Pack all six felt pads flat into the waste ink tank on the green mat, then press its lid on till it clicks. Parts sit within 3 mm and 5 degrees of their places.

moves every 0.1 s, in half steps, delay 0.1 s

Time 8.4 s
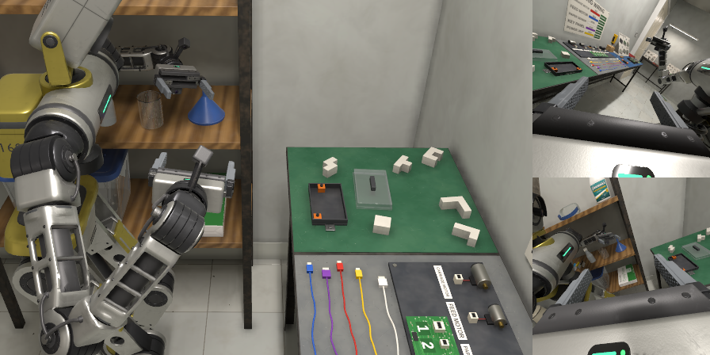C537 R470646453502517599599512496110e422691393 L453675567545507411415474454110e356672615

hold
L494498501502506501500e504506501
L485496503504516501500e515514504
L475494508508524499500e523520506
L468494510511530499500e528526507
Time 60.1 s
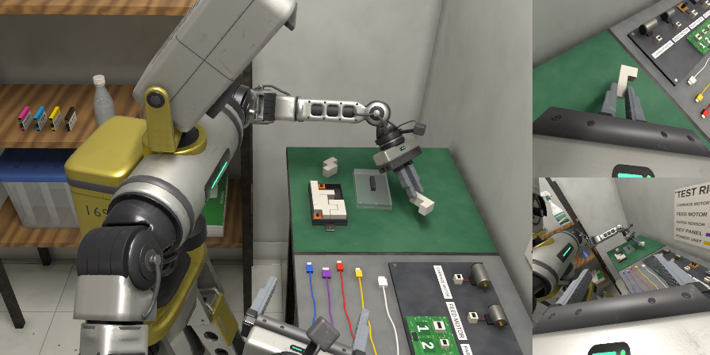C537 R517637366530517594594512468110e454682323 L590710511542572445420500440015e498674552

L382502558500554500500
L381502560499552502500
L383502559499552502500
L396510554500546500500
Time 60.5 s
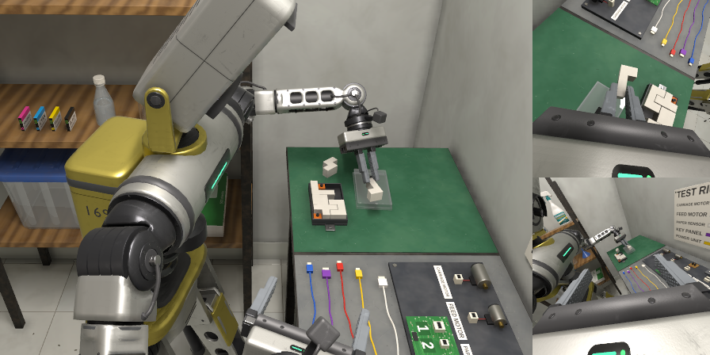C537 R517637366530517594594512468110e454682323 L565710524517572433403500475015e484673555

L413518545500538500500
L446526528499524502500
L476530514499510502500
L492522504
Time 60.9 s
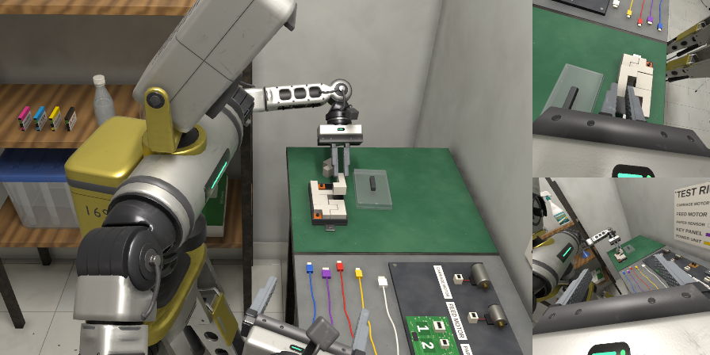C537 R517637366530517594594512468110e454682323 L549713532502572430400501498015e478672555

L499508502502502501500
L500502500
hold
hold
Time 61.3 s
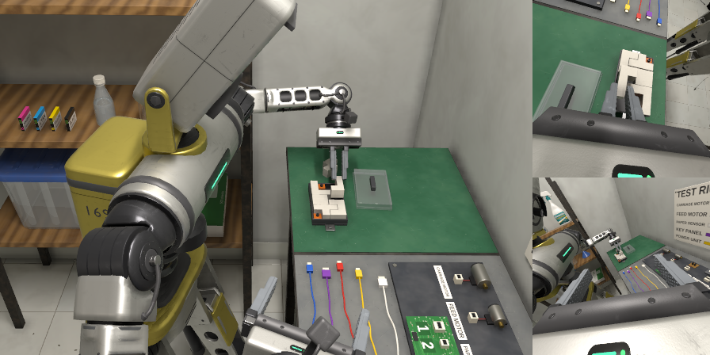C537 R517637366530517594594512468110e454682323 L549715532500572431400500500015e478673555

hold
L499508502
L497516503499498502500
L500524503
L502528501
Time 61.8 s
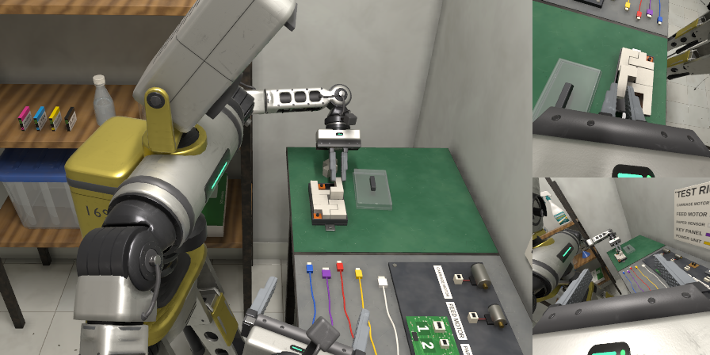C537 R517637366530517594594512468110e454682323 L549717532500572431400500499015e478673555

L501528498
L500522500
L500512500
L500504500
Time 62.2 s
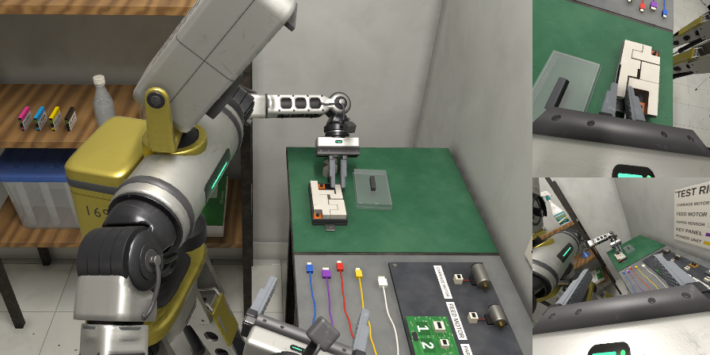C537 R517637366530517594594512468110e454682323 L549723532500572430400499499015e479675554

hold
hold
L500502500500500500511
hold
hold
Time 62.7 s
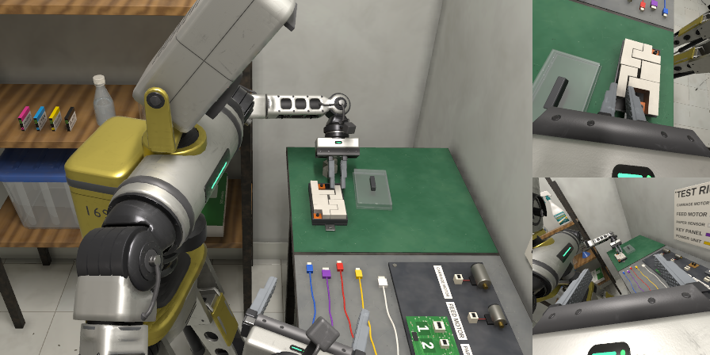C537 R517637366530517594594512468110e454682323 L549723532500572430400500499026e479675554

hold
L500494500
L500482500
L501466506506496499500
L500454518513490500500
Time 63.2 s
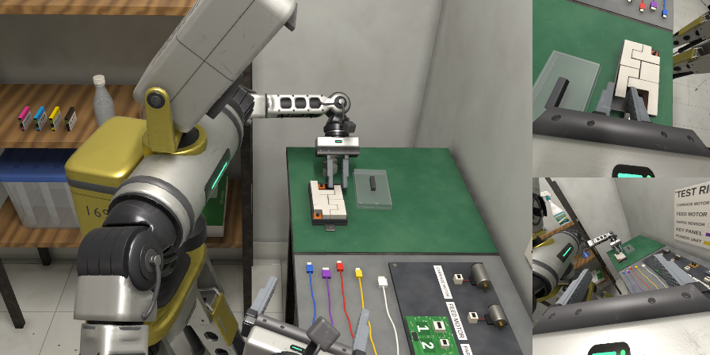C537 R517637366530517594594512468110e454682323 L549722532501572430400500499026e479674554

L501462540526476503529
L501486568545458509500
L499502590558446514500
L494506601565440522500e484472510
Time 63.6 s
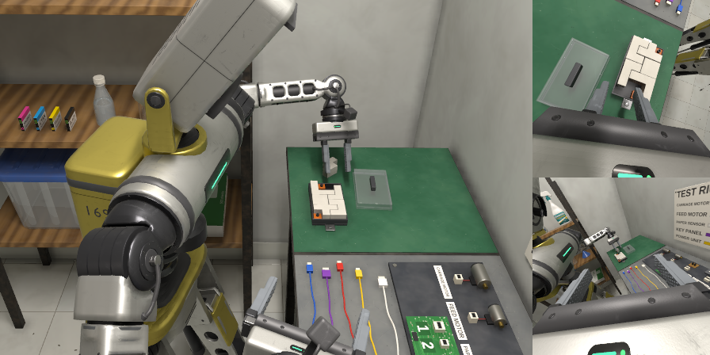C537 R517637366530517594594512468110e454682323 L549715541510585448402499480055e473670556

L492508597559444526500e508488506
L492510582548452527500e522490508
L494516557532464521500
L496524530517482511500
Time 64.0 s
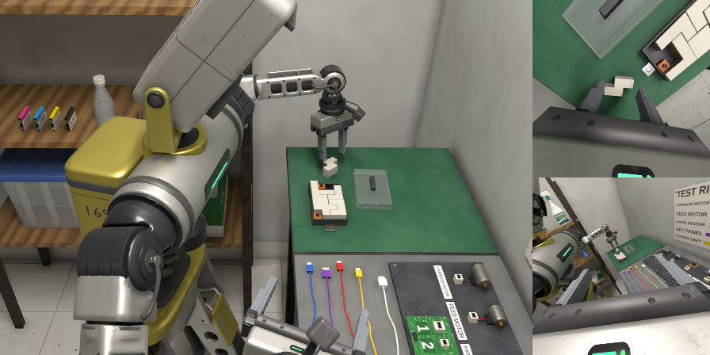C537 R517637366530517594594512468110e454682323 L547716562505600492419500442055e473666558

L497524510506494505500
hold
hold
L500500500500500500500
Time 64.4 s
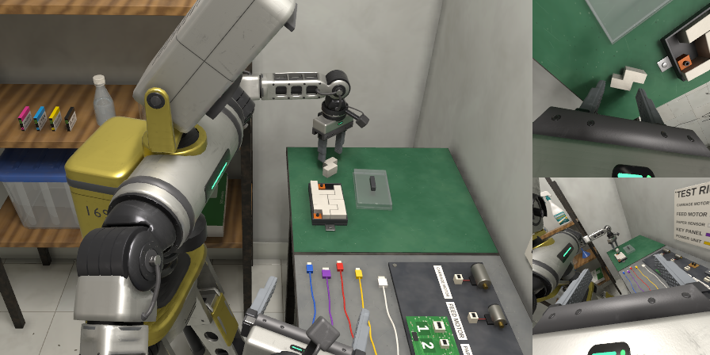C537 R517637366530517594594512468110e454682323 L547720566500600500424500435055e475665559

hold
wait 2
L501510498
L501518498
L502520501
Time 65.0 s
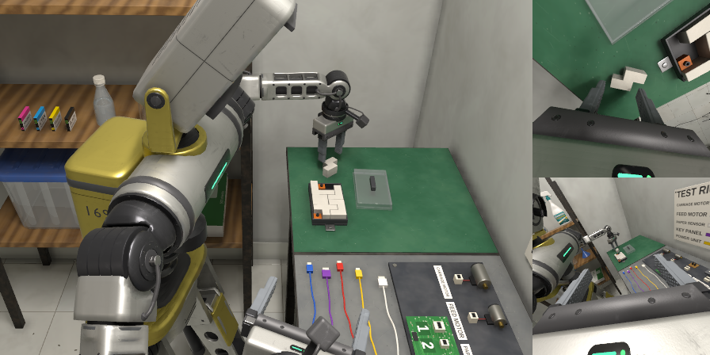C537 R517637366530517594594512468110e454682323 L547721566500600500424500435055e475665559

L500518500
L500512500
hold
hold
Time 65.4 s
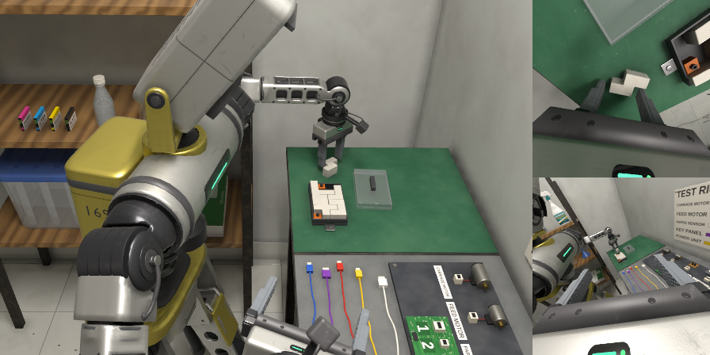C537 R517637366530517594594512468110e454682323 L547725566500600500424500435055e475665559

hold
L500500500500500500473
hold
hold
hold
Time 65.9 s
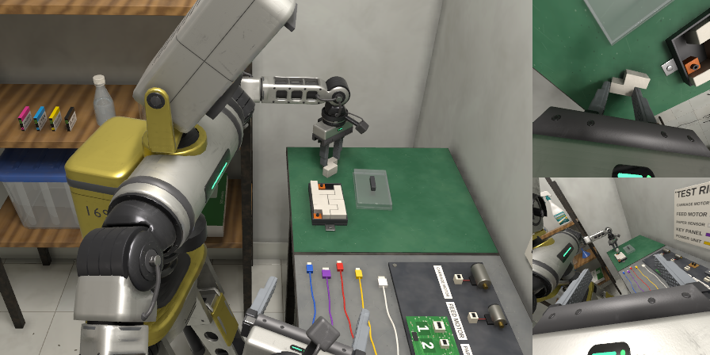C537 R517637366530517594594512468110e454682323 L547725566500600500424500435038e475665559

L500494500
L500482500
L500464500
L501446498500502500495
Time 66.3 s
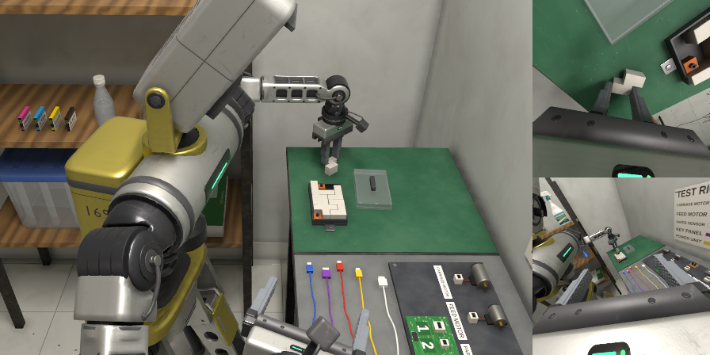C537 R517637366530517594594512468110e454682323 L547723566500600500424500435032e475665559

L500444484500512500500
L498454462500528500500
L498472433500548500500
L498488408500568500500
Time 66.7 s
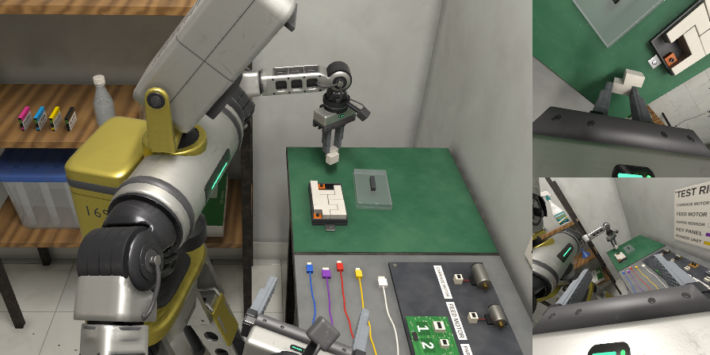C537 R517637366530517594594512468110e454682323 L547712562500600500418500443031e475663559

L497502404500572500500
L496514417499562502500
L499524442499544502500
L500526472498522499500e507512495
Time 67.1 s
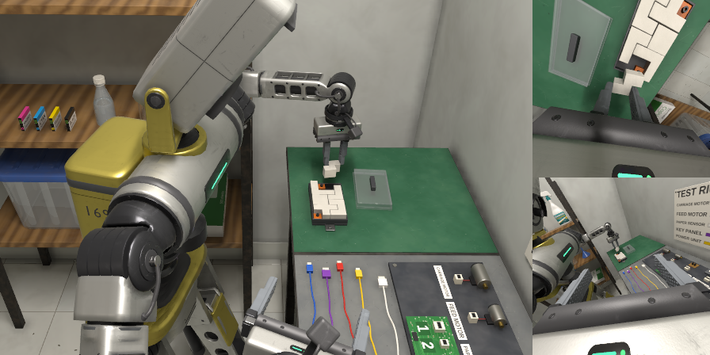C537 R517637366530517594594512468110e454682323 L546712542500600501401500489030e476661560

L500522490498506499500e499522492
Le499514494
hold
hold
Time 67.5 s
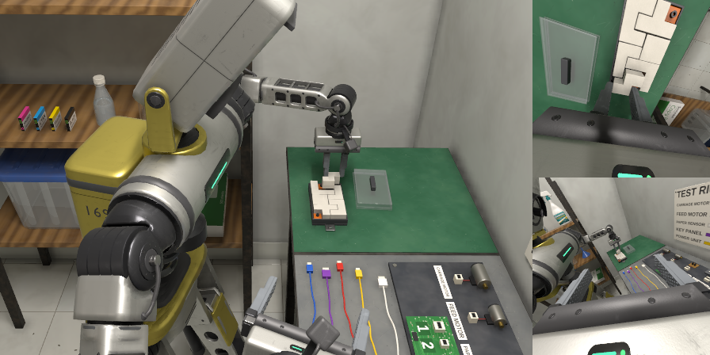C537 R517637366530517594594512468110e454682323 L546716538500600500400500499030e477664559

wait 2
L500506500
L499514502
L502522501
L502528501
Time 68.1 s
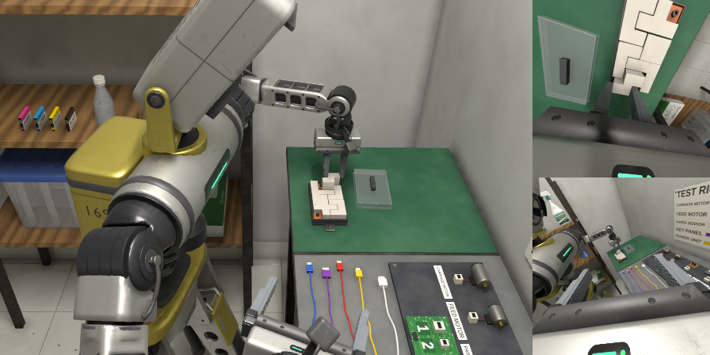C537 R517637366530517594594512468110e454682323 L546718539500600500400500499030e477664559

L500526500
L500520500
L500510500
hold
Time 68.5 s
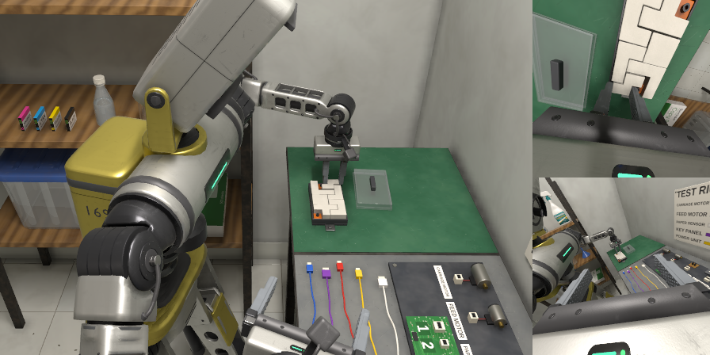C537 R517637366530517594594512468110e454682323 L546723539500600500400500499030e477664559

L500500500
hold
L500500500499500502516
hold
hold
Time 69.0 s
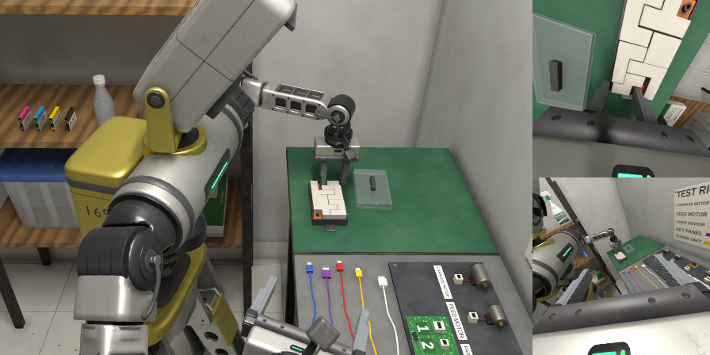C537 R517637366530517594594512468110e454682323 L546723539500600499400500499046e477664559

hold
L500498500
L500486500
L503472500500496500527
L511464499496482499500
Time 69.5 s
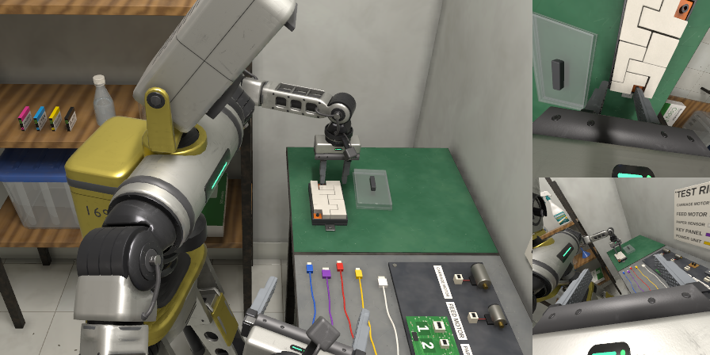C537 R517637366530517594594512468110e454682323 L546721539500600499400500499046e477664559

L523462498491464498500
L538472498487438497500
L551484498482418493500
L558490499482408490500
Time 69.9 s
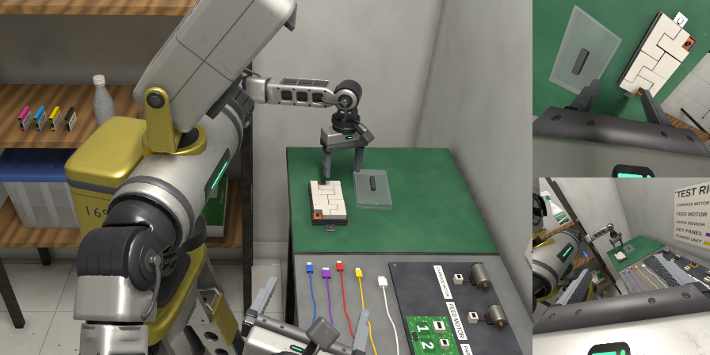C537 R517637366530517594594512468110e454682323 L553714538503600492407500464073e480665559

L561490498483404486500
L562490500486402483500
L561490504490406481500
L553494505494420482500
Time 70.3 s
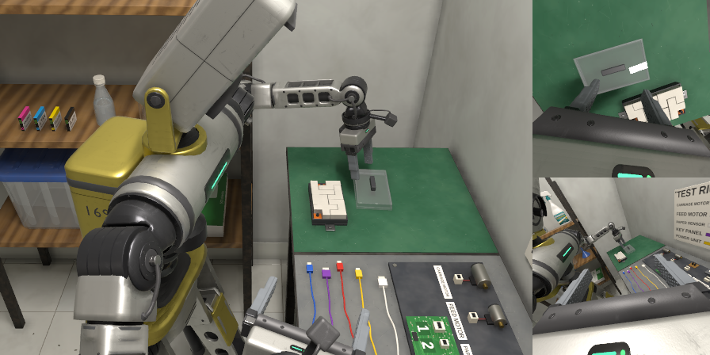C537 R517637366530517594594512468110e454682323 L566712538522597489455500411073e483670557

L540502505496438486500
L524516502498462490500
L510524500499482494500
L502518501
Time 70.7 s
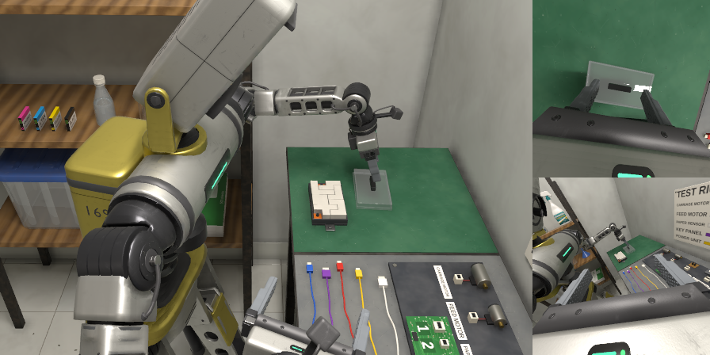C537 R517637366530517594594512468110e454682323 L574714539534594498492500400073e486673555

hold
hold
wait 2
L501508498
L501518498
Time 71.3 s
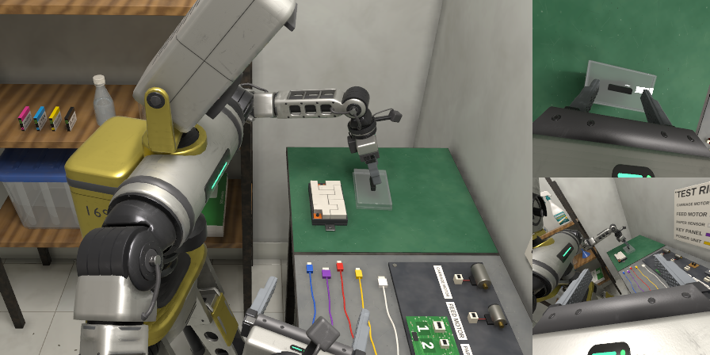C537 R517637366530517594594512468110e454682323 L574715539534594498494500400073e485674554

L504528498
L506532499
L503530500
L503520500
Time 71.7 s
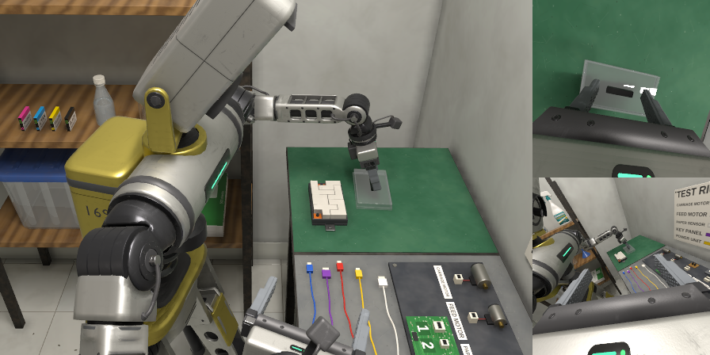C537 R517637366530517594594512468110e454682323 L575721539534594498493500400073e485676554

L503510500
hold
hold
hold
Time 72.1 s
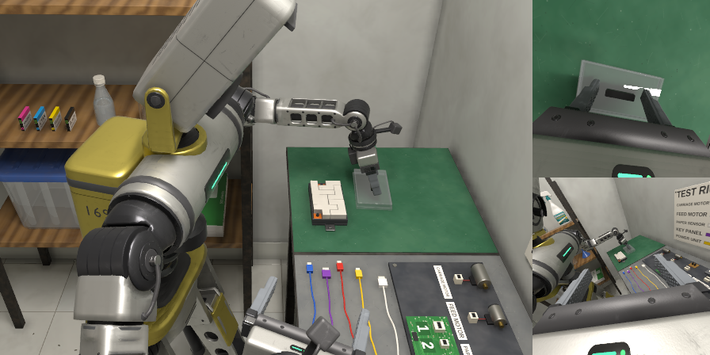C537 R517637366530517594594512468110e454682323 L575724539534594498493500400073e485676553

L500500500500500500464
hold
hold
hold
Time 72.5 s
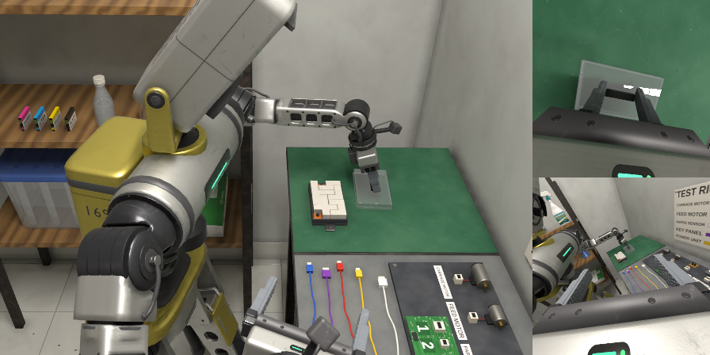C537 R517637366530517594594512468110e454682323 L575724539534594498493500400049e485676553

L500492500
L500478500
L498458499
L494438498
L478440489500498500500
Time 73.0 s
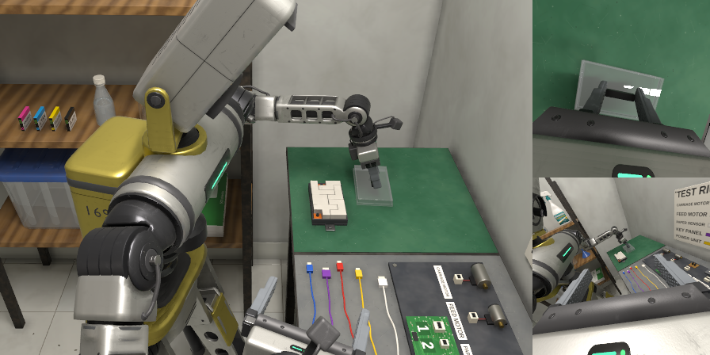C537 R517637366530517594594512468110e454682323 L575719539534594498494500400049e486675554

L449460474500496500500
L422482459500494500500
L403494451499494502500
L400502448499494502500
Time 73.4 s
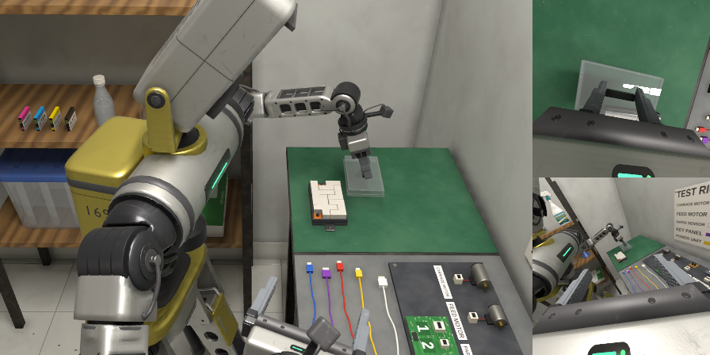C537 R517637366530517594594512468110e454682323 L565710533535594499496500400049e478676553

L409508453500494500500
L433516465
L464526481499498502500
L488526493
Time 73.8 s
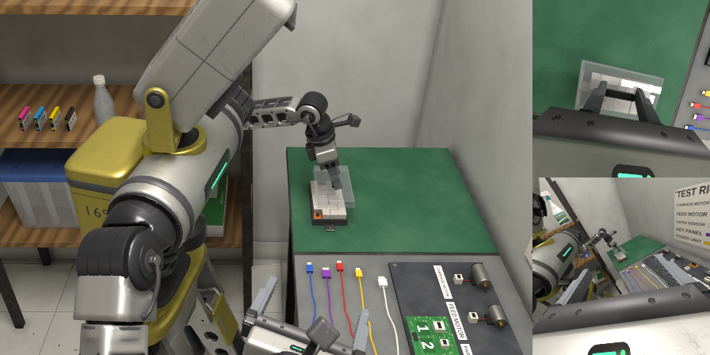C537 R517637366530517594594512468110e454682323 L546711524535594500500500400049e461681547

hold
hold
L500500500
hold
hold
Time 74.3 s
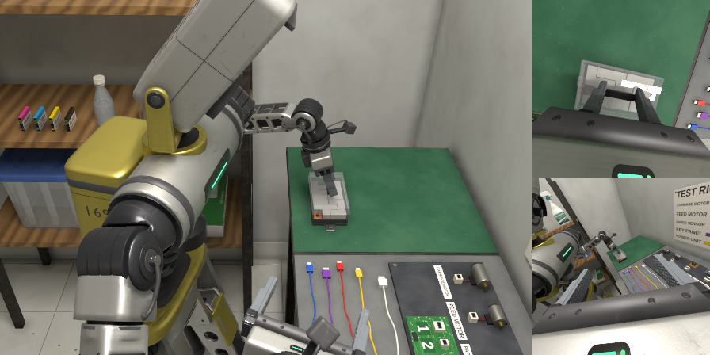C537 R517637366530517594594512468110e454682323 L544714523534594500501500400049e459681546

L498508499
L497518500
L497524500
L500526500
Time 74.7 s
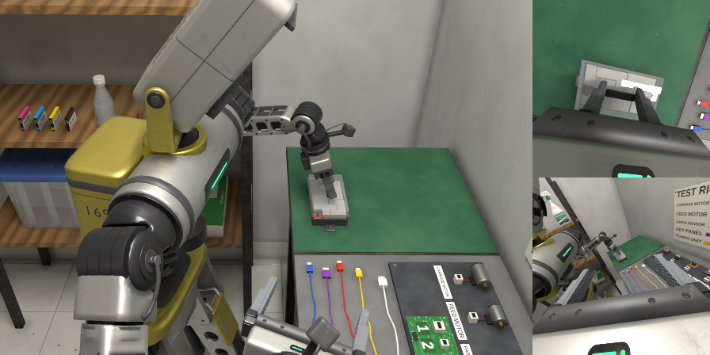C537 R517637366530517594594512468110e454682323 L544717523534594500501500400049e458681545

L500524500
L498524499
L497528500
L497534500
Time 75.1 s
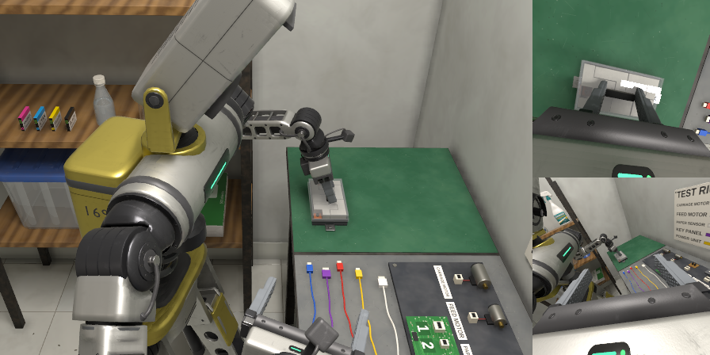C537 R517637366530517594594512468110e454682323 L544720523535594500500500400049e457682544

L497534500
hold
L497526500
L497518500
L497510500
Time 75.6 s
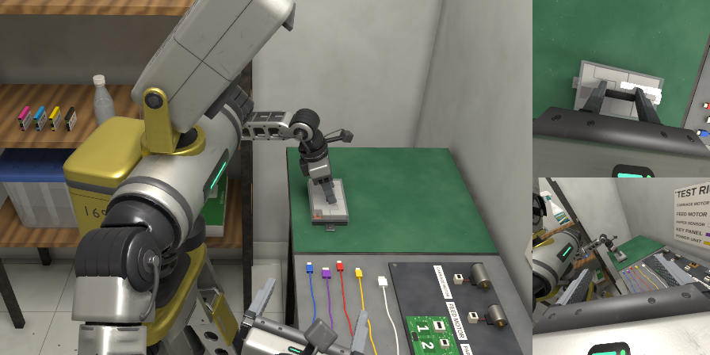C537 R517638366530517594594512468110e454682323 L544720523536593501500500400049e456682544

L497502500
hold
L498500499500500503500
hold
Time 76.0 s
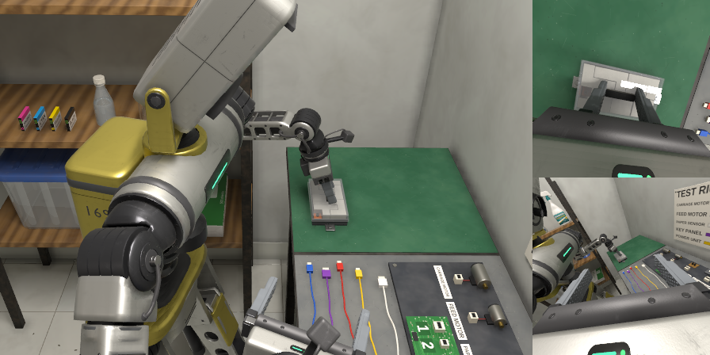C537 R517637366530517594594512468110e454682323 L544720523535594500501500400049e457682544

hold
L497500500500500503509
hold
L497494500
L499490502
